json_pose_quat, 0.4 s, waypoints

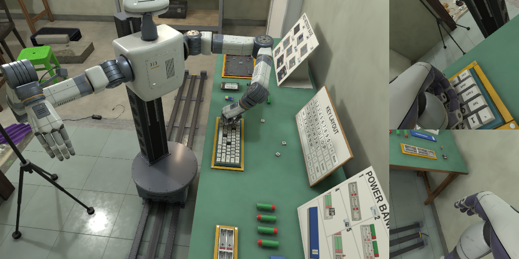R 383 -523 310, 0 0 -100, 100 0 0, 96, tips 15 -12 123, 21 106 124, 4 106 125, -13 107 122, -28 104 102. L 430 152 27, 0 0 -100, 71 70 0, 0, tips 18 -39 107, 19 -52 108, 6 -43 74, -10 -40 66, -22 -39 60. Camera 1094 -559 896, -58 44 -68, 62 78 -2
{"right": {"position": [0.383, -0.523, 0.310], "rotation": [0.000, 0.707, 0.707, 0.000], "gripper": 0.096, "thumb": [0.015, -0.012, 0.123], "index": [0.021, 0.106, 0.124], "middle": [0.004, 0.106, 0.125], "ring": [-0.013, 0.107, 0.122], "little": [-0.028, 0.104, 0.102]}, "left": {"position": [0.430, 0.152, 0.027], "rotation": [0.002, 0.386, 0.923, 0.000], "gripper": 0.000, "thumb": [0.018, -0.039, 0.107], "index": [0.019, -0.052, 0.108], "middle": [0.006, -0.043, 0.074], "ring": [-0.010, -0.040, 0.066], "little": [-0.022, -0.039, 0.060]}}

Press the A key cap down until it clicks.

{"right": {"position": [0.383, -0.522, 0.310]}, "left": {"position": [0.430, 0.152, 0.018], "thumb": [0.019, -0.049, 0.100], "index": [0.021, -0.042, 0.102], "middle": [0.007, -0.043, 0.071], "ring": [-0.010, -0.040, 0.063], "little": [-0.021, -0.039, 0.057]}}
